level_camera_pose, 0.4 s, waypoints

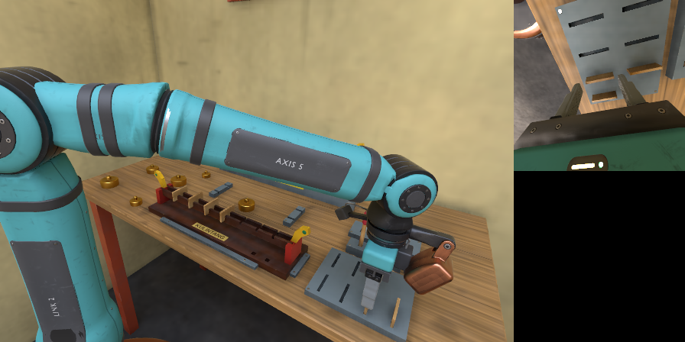R 231 420 388, 0 100 0, 56 0 83, 66. Base. Camera 479, 1 41 91, 100 -1 0
R558605347500600500556500583066 B500500500

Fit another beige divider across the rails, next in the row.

R558612347
